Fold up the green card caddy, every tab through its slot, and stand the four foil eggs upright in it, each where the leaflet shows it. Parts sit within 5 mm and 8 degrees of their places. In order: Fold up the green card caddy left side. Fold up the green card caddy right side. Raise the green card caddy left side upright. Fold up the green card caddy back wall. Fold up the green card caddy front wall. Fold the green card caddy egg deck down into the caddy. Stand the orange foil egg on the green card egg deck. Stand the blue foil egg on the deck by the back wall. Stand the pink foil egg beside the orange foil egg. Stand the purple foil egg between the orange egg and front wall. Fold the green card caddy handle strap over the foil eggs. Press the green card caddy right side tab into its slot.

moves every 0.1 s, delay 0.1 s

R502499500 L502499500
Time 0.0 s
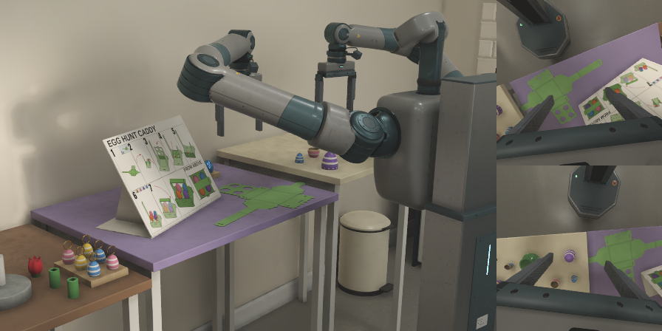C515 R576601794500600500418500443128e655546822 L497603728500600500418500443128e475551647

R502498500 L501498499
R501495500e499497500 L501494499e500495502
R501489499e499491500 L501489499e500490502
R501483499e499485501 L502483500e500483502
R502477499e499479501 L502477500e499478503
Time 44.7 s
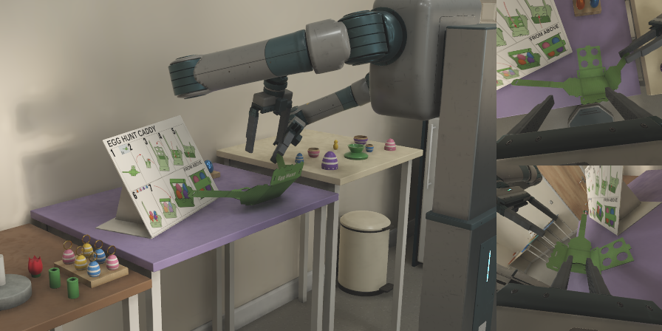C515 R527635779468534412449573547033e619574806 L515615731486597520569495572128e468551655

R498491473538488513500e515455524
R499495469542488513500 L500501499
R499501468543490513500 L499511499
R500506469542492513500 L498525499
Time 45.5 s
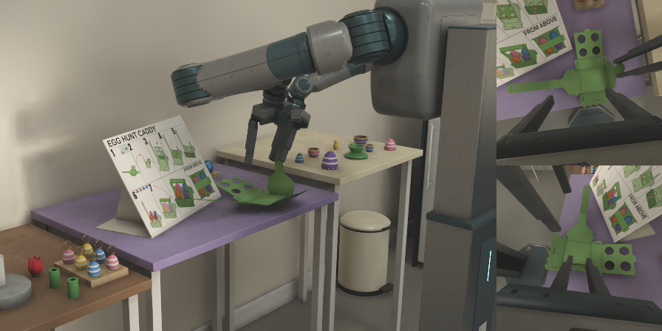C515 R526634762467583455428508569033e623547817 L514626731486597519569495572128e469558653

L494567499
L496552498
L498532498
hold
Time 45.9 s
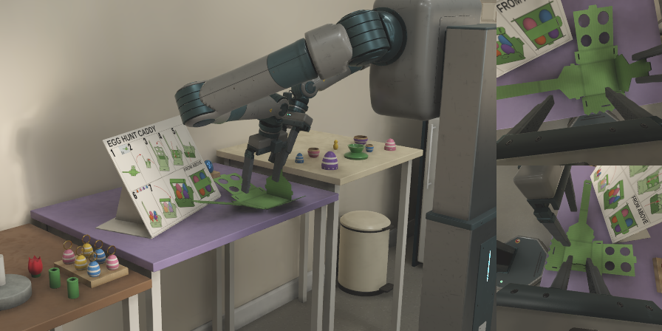C515 R526635760465586463427500568033e621543817 L512648731487597519569495572128e473569650

L500506499
hold
hold
hold
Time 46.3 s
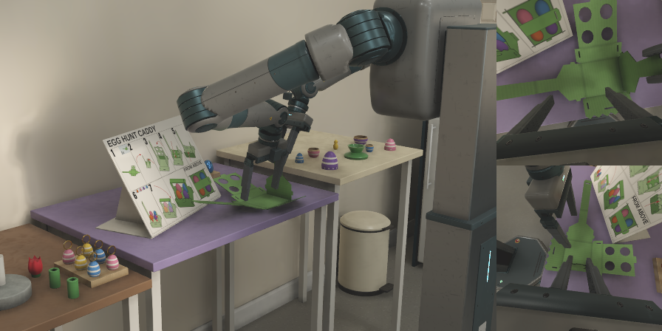C515 R526635760465586463427499568033e621543817 L512652731486597520569495572128e473571649

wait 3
L503511500500499499500
L506522501500498499500
L507531502
L507531504
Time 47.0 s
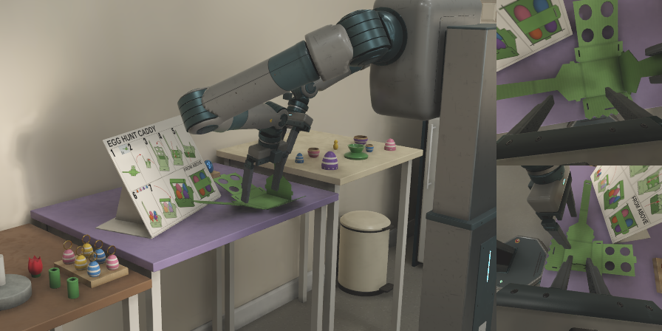C515 R526635760465586463427499568033e621543817 L512655731487597519568495573128e474573649

L508522507e509512511
L510511510
L510497510502500499500
L508488509503499498500
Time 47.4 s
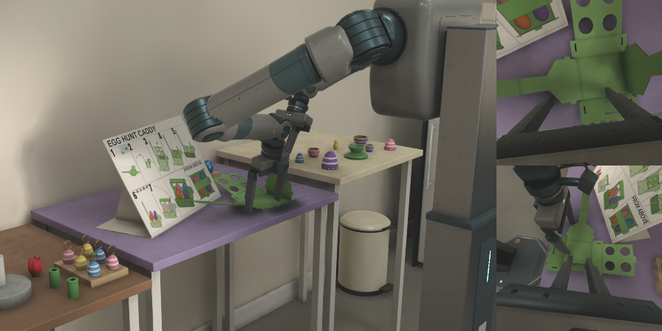C515 R526635760465586463427499568033e621544817 L515663733487597519568495573128e477577652

L509480508504500497500
L510476510505500496500
L512475512505500495500
L513476514506500495500
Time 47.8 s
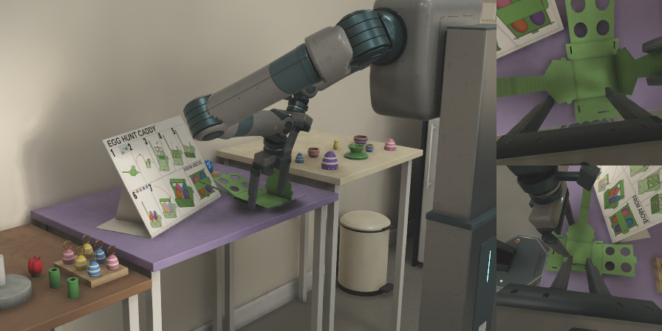C515 R526635760465586463427499568033e620543817 L517658736489597522567491574128e477577652

L515478516506500495500
L516480517506501495500
L517484517e501497510
L515489516e503497514
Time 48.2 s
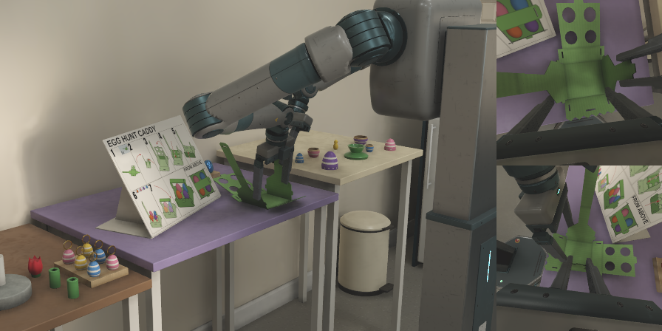C515 R526635760465586463427499568033e620543817 L521651740494596528566483573128e477576653

L512500511500500500500e506500517
L507511506497500503500
L504518502494500505500
L502521501492500507500
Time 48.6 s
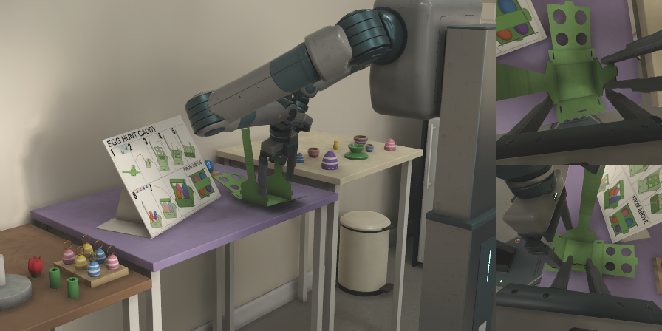C515 R526635760465586463427499568033e620543817 L525650745495596528566482573128e478575658

L501524500492500508500
L501526500492500507500
L501526500494500506500
L501523499495500505500
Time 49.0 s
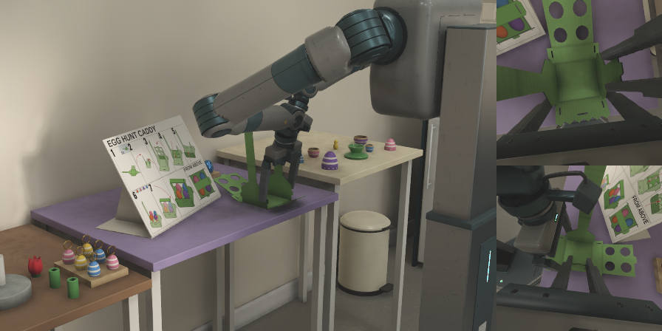C515 R526635760465586463427499568033e620543817 L526658745488597520567493574128e483578665

L500516499497500504500
L500509499
L500504499499500501500
hold
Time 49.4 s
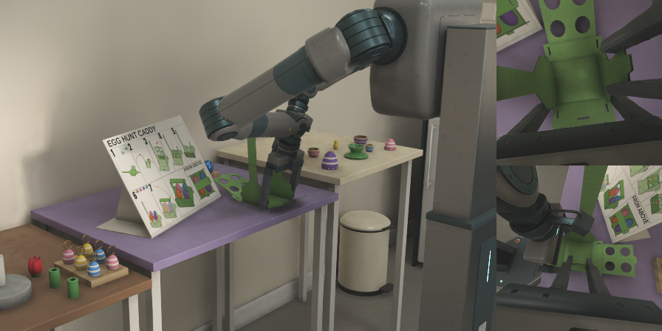C515 R526635760465586463427499568033e620543817 L526664745483597516567500574128e486581669

hold
hold
L501500500500500500497
hold
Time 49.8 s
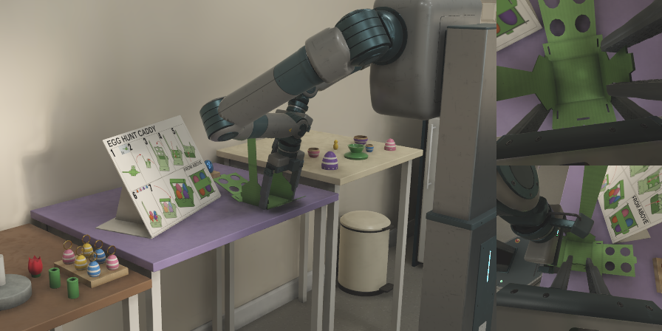C515 R526635760465586463427499568033e620543817 L526664745483597515567500574126e486581669

L500499499500500500497
L500499499
L500499499500500500497
hold
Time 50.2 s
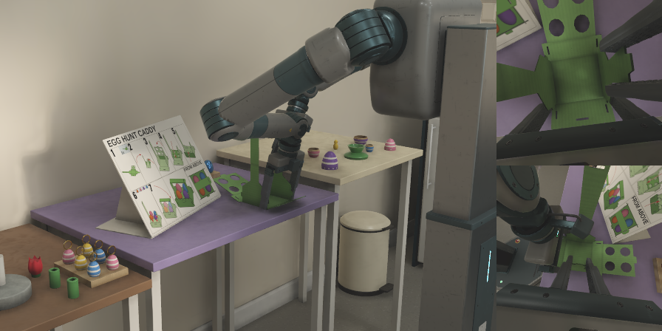C515 R526635760465586462427500568033e621544817 L526664745483597515567500574122e486581669

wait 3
L500499499
L500499498
hold
hold
R501500499500500500517
hold
hold
L500499499
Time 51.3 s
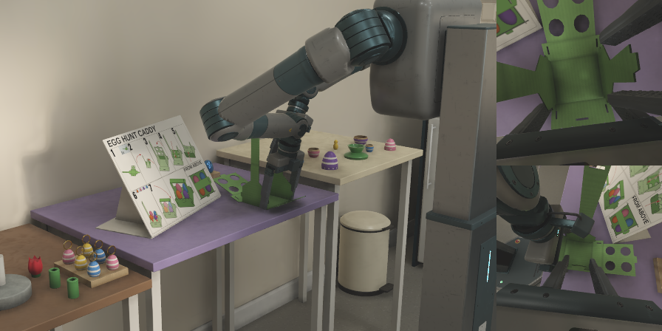C515 R526636760465586462427500568050e621544817 L526664745483597515567500574122e486581669

R501499500
R506497506
R510496514501500498500
R509501527505498493500
R504508537509495487500
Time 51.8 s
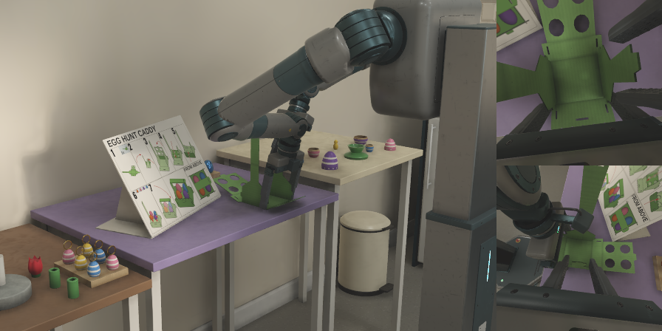C515 R527635763465586463427500568050e622543818 L526664745483597515567500574122e486581669

R495519541513493481500
R486529540516492477500e432494475
R477538531515492477500
R472542522514493480500
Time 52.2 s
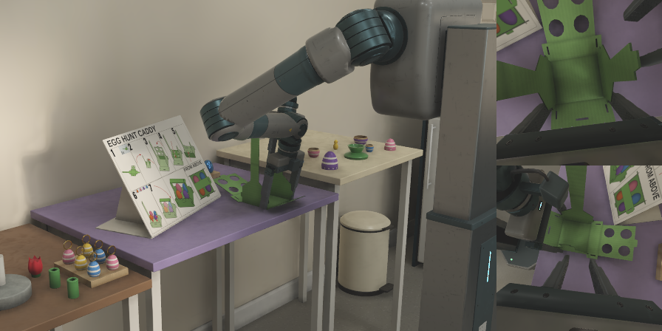C515 R526642775485595472423506563050e613541815 L526664745483597515567500574122e486581669

R474540512510495485500
R480532506508497489500
R488520502
hold
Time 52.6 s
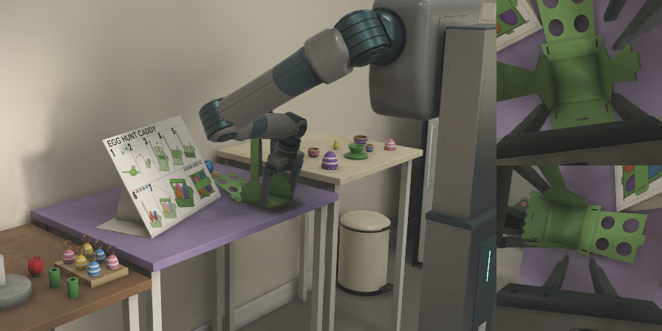C515 R518654780503598482421513560050e592546804 L525664745483597515567500574122e486581669

hold
R500501499
hold
hold
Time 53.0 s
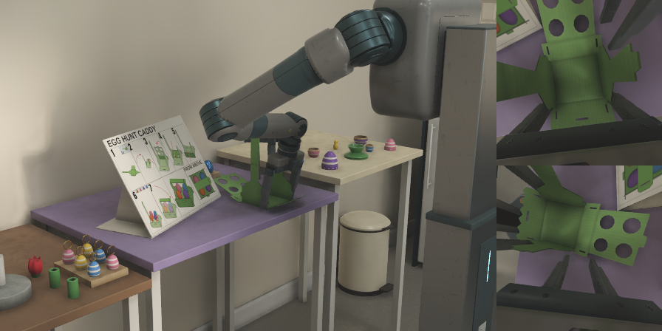C515 R517655780504599484421513560050e588548801 L526664745483597515567500574122e486581669

hold
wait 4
R501509499500499500500
R501518498
R502524497
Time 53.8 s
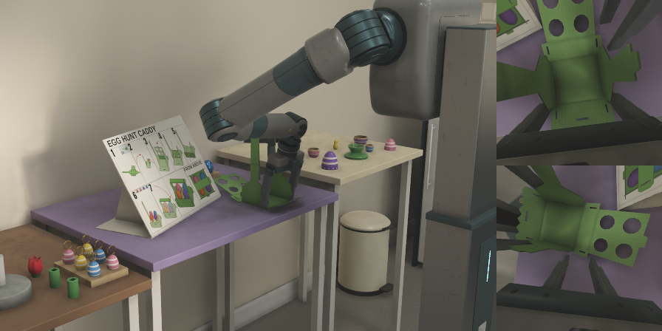C515 R517657780504599484421513559050e588548800 L526664745483597515567500574122e486581669

R503523496
R504516496
R506508494
R507498494
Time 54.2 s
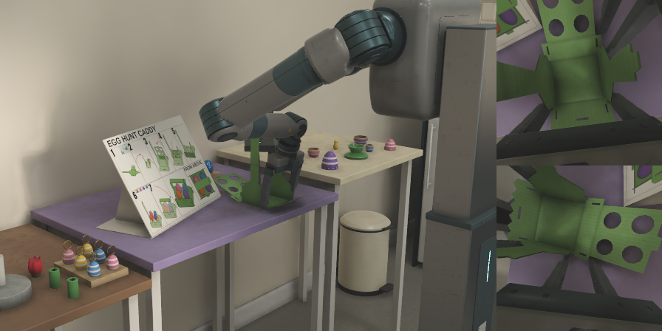C515 R518664779505599484421514559050e587553798 L525664745483597515567500574122e486581669

R507491494
R507488494500500501500
R508487493499500501500
R509487492497500501500
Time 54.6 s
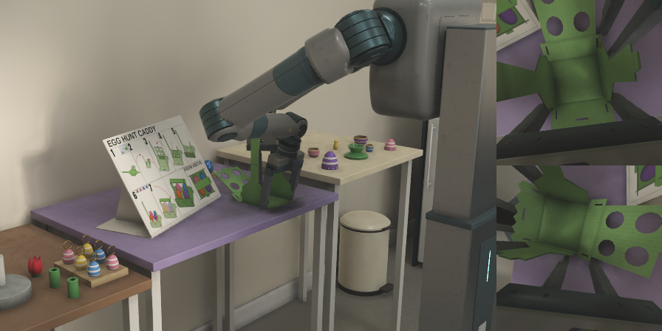C515 R519662777504599484420513559050e589552800 L526664745483597515568500574122e486581669

R510486491496500500500
R510487491495499501500
R510489491494499501500
R509491492494499501500
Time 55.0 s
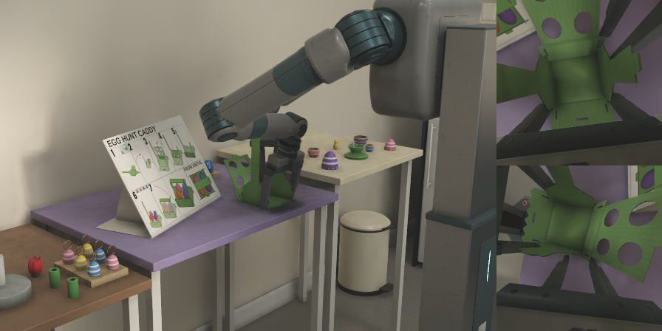C515 R522658775503598480420514559050e592549803 L526664745483597515568500573122e486581669

R508493493494500500500
R507496494
R506498494
R506499494
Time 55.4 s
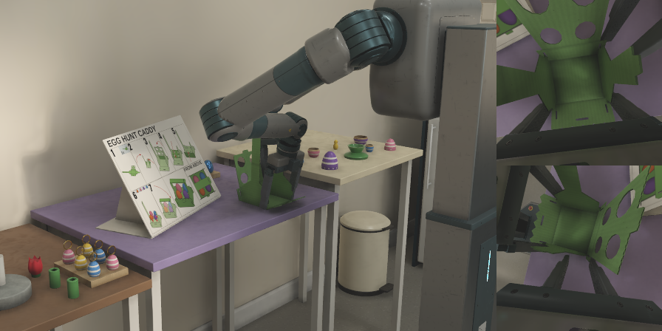C515 R524656773502597475420517558050e595549805 L526664745483597515568500573122e486581669

R505500495
R505500496
R504500496
hold
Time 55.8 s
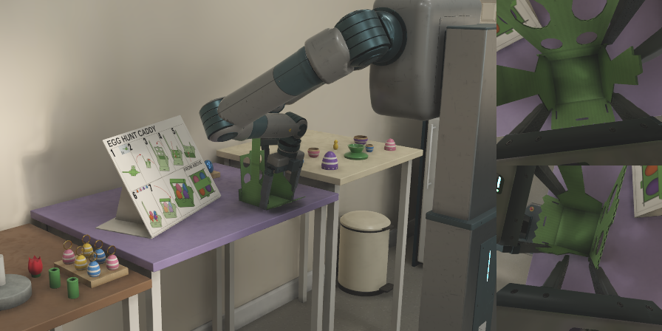C515 R525656772502597474420517558050e596549806 L526665745483597515568500574122e486581669

hold
R502499498
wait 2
R500499500 L500499500501499500506
R499499502
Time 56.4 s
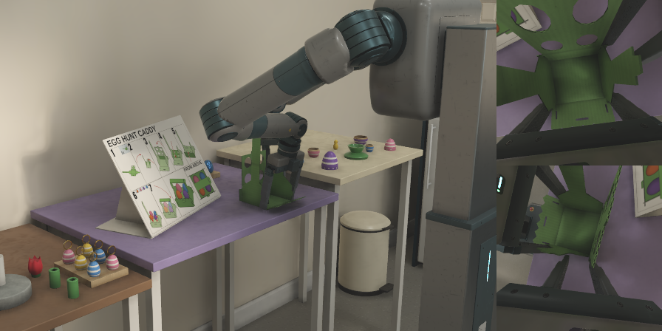C515 R526656772502597475420517558050e597549806 L526664745483597515568500573122e486581669

R501494506
R500487511501500500466 L501499499
R488479517503502499500 L501494499
R471474519506504497500e470483485 L501486499
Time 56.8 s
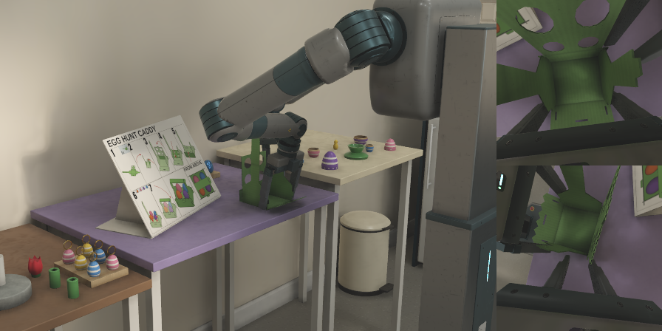C515 R526655773503597475420517558032e597549806 L525664745483597515567500574128e486581669

R458473512508505495500e455484473 L502472497501500501500e493485504
R453475500509505494500 L502459495501500502500
R455478482509504493500 L502449495503500504500
R459481469508504493500 L502446496504500505500
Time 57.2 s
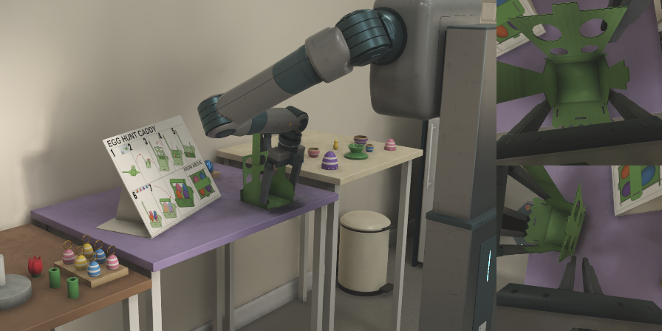C515 R515648778506598481423517562016e587543801 L526658745483597516567500574128e484578669

R467485466506503494500 L502453498506500507500
R476490470504502496500 L501464499506500507460
R486494481 L500478500504500505460
R494497490 L498489503502500503471
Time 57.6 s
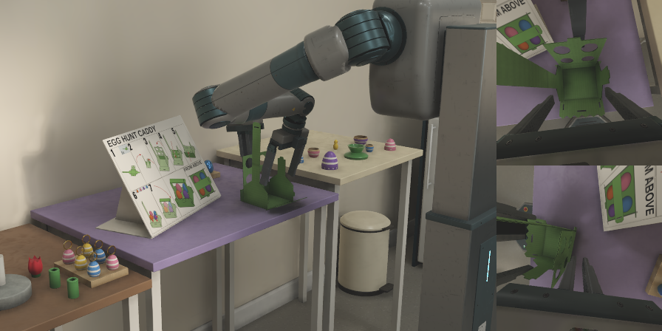C515 R503643769512598487427518566016e573542788 L526643744477595522567500574113e481572670

L494495507
L491498510
L489499511
L491499509
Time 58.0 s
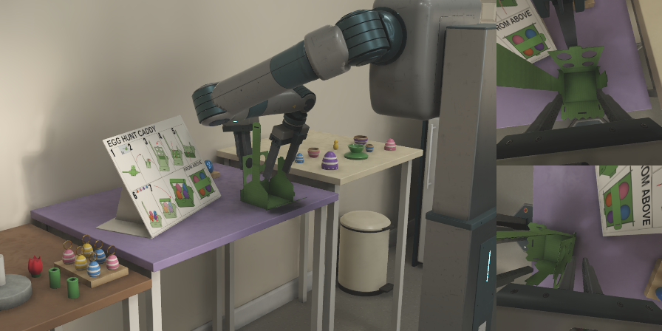C515 R502642766513598488427518566016e571542786 L524640745474594523567500574084e481571671

L493499506
L497498503500500500512
hold
L501499500
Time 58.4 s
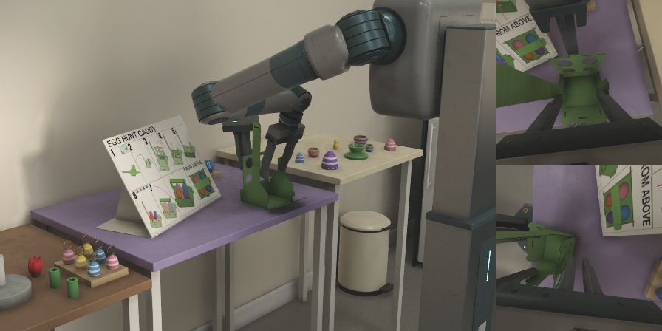C515 R501642766513598488427518566016e571542786 L522640748474594523567500574084e481570671

Le499497501
hold
hold
hold
